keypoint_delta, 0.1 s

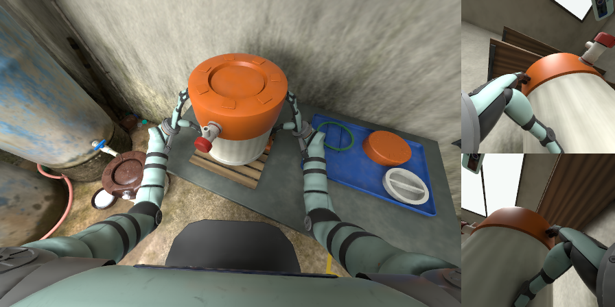R 128 363 343, -100 -5 6, 6 -97 24, 81, tips 12 -32 88, 18 111 88, 3 112 90. L -97 364 351, 100 -5 -2, 4 97 -25, 81, tips 11 32 88, 17 -111 89, 2 -113 89. Base. Camera 1339, -1 87 50, 100 1 0

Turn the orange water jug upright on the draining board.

R489484499498490499502499500t500502502i500497502m500497503 L510483498502494498498495501t501498501i500502501m500504504 B500500500
